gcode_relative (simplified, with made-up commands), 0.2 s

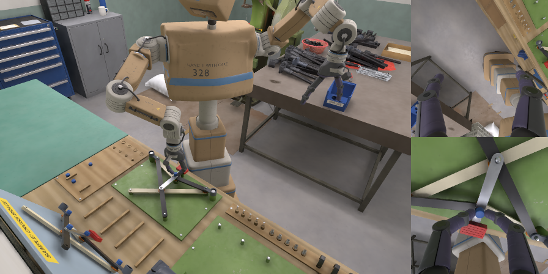R 332 -227 63, 1 0 -100, -59 -80 -1, 14, tips 0 -15 146, 0 16 146. L 446 309 445, 0 0 -100, 0 -100 0, 126, tips 0 75 146, 0 -74 147. Base. Camera 1147 -311 900, -76 20 -61, 24 97 3

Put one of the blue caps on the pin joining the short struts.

T1 G91 G1 X0.7 Y-0.5 Z-1.9 A0.0 B0.0 C0.0 S0.0
